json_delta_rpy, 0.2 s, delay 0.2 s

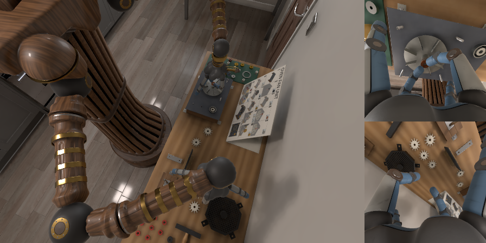R 632 -436 1136, 0 0 -100, 10 99 0, 44, tips 0 -32 179, 146 0 157, 0 32 179, -146 0 157. L 577 161 980, 1 0 -100, 72 -69 1, 15, tips 0 17 163, 121 0 175, 0 -18 163, -124 0 174. Base. Camera 558 -538 1938, -11 39 -91, 98 22 -2

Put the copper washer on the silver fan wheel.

{"right": {"grip": 0.22}, "left": {"position": {"x": -0.4, "y": -0.1, "z": -4.5}, "grip": 0.00}}
